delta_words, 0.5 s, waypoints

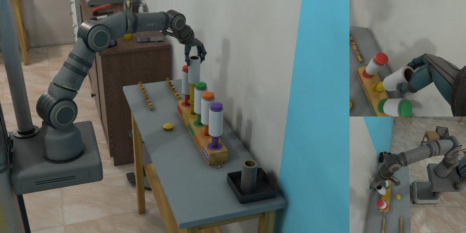R 69 694 1646, 0 100 0, 78 0 62, 39, tips 13 12 104, 18 63 105, 4 64 105. Base. Camera 979, 0 50 87, 100 1 0

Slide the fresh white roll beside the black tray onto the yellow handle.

R down 85 near 1 close 15t500512498i499494499m500494499 B500500500
